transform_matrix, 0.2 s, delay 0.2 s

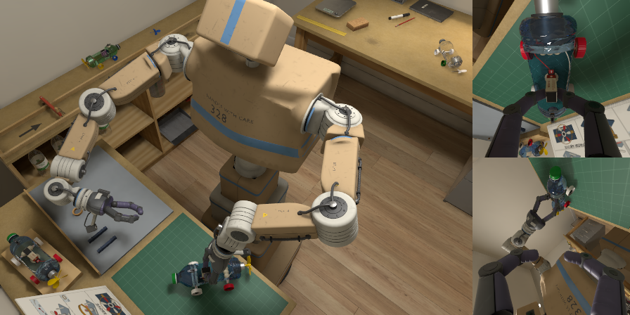R 461 -83 187, -37 90 -22, -57 -41 -71, 37, tips 0 -27 130, 0 26 131. L 453 131 66, 23 -26 -94, 71 70 -2, 10, tips 0 14 144, 0 -13 145. Base. Camera 710 410 1087, -50 -34 -79, -56 83 0
right matrix: 0.734 -0.571 -0.368 0.461 0.137 -0.405 0.904 -0.083 -0.665 -0.714 -0.219 0.187; gripper: 0.037; thumb: 0.000 -0.027 0.130; index: 0.000 0.026 0.131
left matrix: -0.660 0.714 0.233 0.453 0.664 0.700 -0.263 0.131 -0.351 -0.019 -0.936 0.066; gripper: 0.010; thumb: 0.000 0.014 0.144; index: 0.000 -0.013 0.145
base: 0.000 0.000 0.000

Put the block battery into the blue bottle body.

right gripper: 0.036; index: 0.000 0.027 0.131
left matrix: -0.661 0.714 0.230 0.452 0.660 0.700 -0.274 0.129 -0.356 -0.030 -0.934 0.060; gripper: 0.000; thumb: 0.000 -0.019 0.124; index: 0.000 0.033 0.111
